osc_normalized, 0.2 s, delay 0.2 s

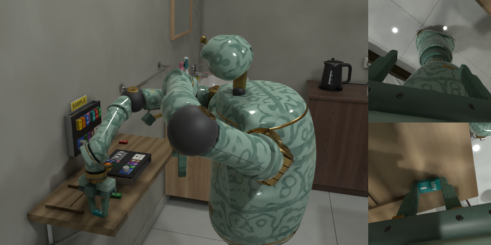R 514 -49 865, 0 0 -100, -85 52 0, 37. L 279 122 1112, 0 0 -100, 0 -100 0, 110. Base. Camera 409 1041 1567, -14 -93 -35, -99 15 2

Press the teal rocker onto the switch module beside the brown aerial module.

[-0.001, -0.012, 0.109, 0.000, 0.000, 0.000, 0.52, 0.000, 0.000, 0.000, 0.000, 0.000, 0.000, -1.00, 0.000, 0.000, 0.000]
